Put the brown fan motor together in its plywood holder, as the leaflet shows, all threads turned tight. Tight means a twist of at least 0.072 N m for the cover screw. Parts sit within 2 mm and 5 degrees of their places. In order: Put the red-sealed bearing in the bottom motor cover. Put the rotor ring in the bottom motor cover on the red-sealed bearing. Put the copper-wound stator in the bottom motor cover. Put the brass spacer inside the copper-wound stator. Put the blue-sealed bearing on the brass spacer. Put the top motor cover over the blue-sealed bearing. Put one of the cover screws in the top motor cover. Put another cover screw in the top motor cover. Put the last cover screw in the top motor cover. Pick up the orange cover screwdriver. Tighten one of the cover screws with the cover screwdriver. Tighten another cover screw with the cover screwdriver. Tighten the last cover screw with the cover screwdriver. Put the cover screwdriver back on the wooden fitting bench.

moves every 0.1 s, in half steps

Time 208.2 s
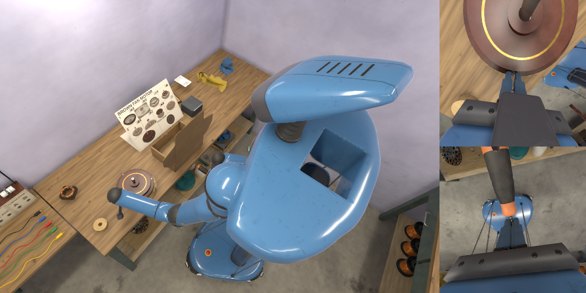C556 R529830415500600500559500581005e608766407 L412829373503597524599500489008e485759334

hold
hold
L500498500500500500510
L500500500500500500509
L500500500
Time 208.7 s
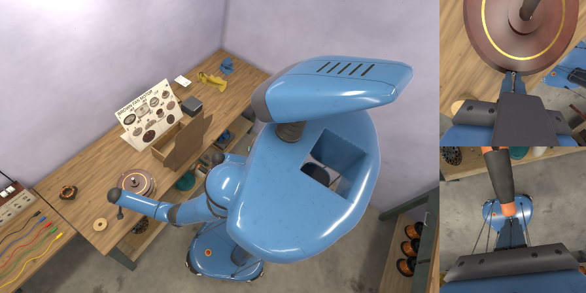C556 R529830415500600500559500581005e608766407 L412830373503597524599500489007e485759334

hold
hold
hold
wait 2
R490498500499526506500 L502468500500494498538
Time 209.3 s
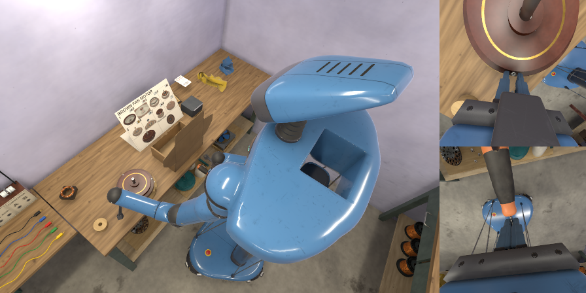C556 R529830415500600500559500581005e608766407 L412830373503597524599500489017e485759334

R480496498496552509500 L504440501503486496500
R476494500494568513500 L510438502504466489500
R471494501491578515500 L520448504506444479500
R470494498489582514500 L528452505507430473500
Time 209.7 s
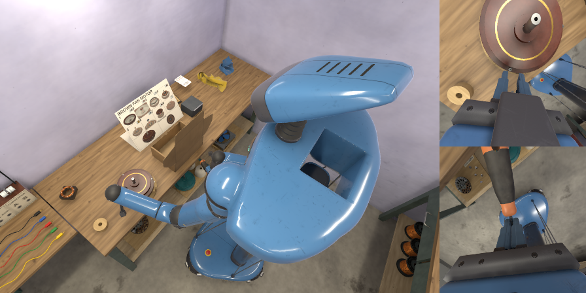C556 R523829415491600497590510543005e608766406 L414817373504596528599491514029e488760333

R468494498487582514500 L531454506507424471500
R468492498483580515500 L533452506506424469500
R470492498481580515500 L537452507506424467500
R469494500477580512500 L539454507507424465500
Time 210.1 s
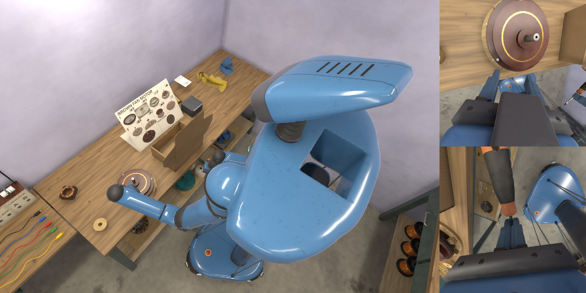C556 R516828414478597495596521482005e609765406 L421807375508593536570469564055e493763331

R469494500475580512500 L541458508505426462500
R470492498473580511500 L543460508503426460500
R470494498470578511500 L545462508504426458500
R470494498468576510500 L547464509502428458500
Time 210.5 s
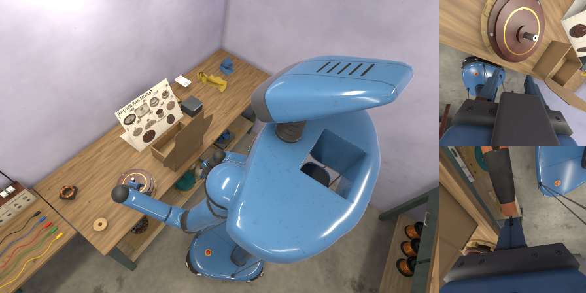C556 R510826414466594492566518427005e608765405 L431798377511589545514454588055e499765329

R470492498466576510500 L551468508502430456500
R470492498464576510500 L553472508501430453500
R469492500460574509500 L553476508499430451500
R470492498458572508500 L555480508499432451500
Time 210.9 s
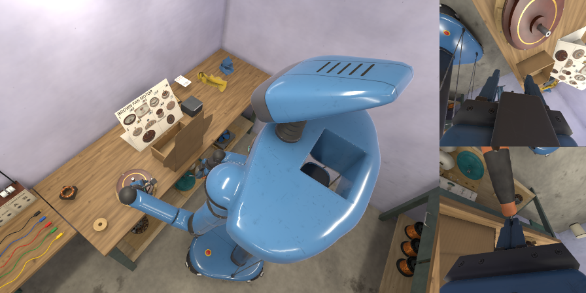C556 R503825414454588489514495401005e608766405 L442791378515584552452460578055e506767327

R470494498456570508500 L557484509499434449500
R470494498454570508500 L557492509497434449500
R470492498452568507500 L557498509498436447500
R470492498448566507500 L557506509498436445500
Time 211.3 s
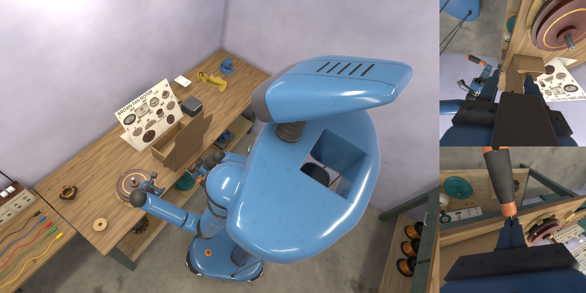C556 R496824414443581488464461415005e607766405 L455789380519578560410489543055e517768324

R470492498446566506500 L555514508496438444500
R470494498444564506500 L553520510494440444500
R470494498442560505500 L548524513494444444500
R470494498440558505500 L540524516495452450500
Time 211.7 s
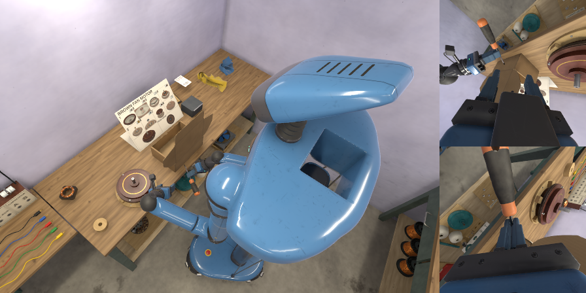C556 R489822413433572485436432464005e605766405 L467793383522572566405530498055e528768320

R470496496438558503500 L530522516496462458500
R470498496436556502500 L519520518497474473500
R471498495436554504500 L511518518499486486500
R474500495438548503500 L504512511
